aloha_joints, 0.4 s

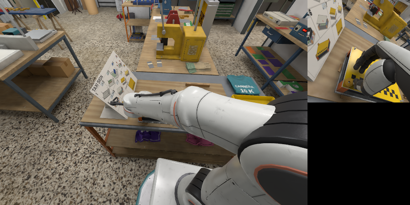R joints -54 -1 132 -71 45 91, 429 323 104, 8 4 -100, 100 -5 7, 26, tips 16 47 174, 33 94 178, 9 94 178, -14 57 94, -30 55 84. Torso joints 507. Base. Head 11 51. Camera 16 172 708, 62 12 -78, 20 -98 0
[-0.944, -0.022, 2.304, -1.240, 0.779, 1.591, 0.19, 0.016, 0.047, 0.174, 0.033, 0.094, 0.178, 0.009, 0.094, 0.178, -0.014, 0.057, 0.094, -0.030, 0.055, 0.084, 0.507, 0.000, 0.000, 0.000, 0.200, 0.887]

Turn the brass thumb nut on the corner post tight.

[-0.993, -0.006, 2.286, -1.235, 0.817, 1.602, 0.29, 0.022, 0.032, 0.178, 0.033, 0.094, 0.178, 0.009, 0.094, 0.178, -0.014, 0.057, 0.094, -0.030, 0.055, 0.084, 0.507, 0.000, 0.000, 0.000, 0.200, 0.887]
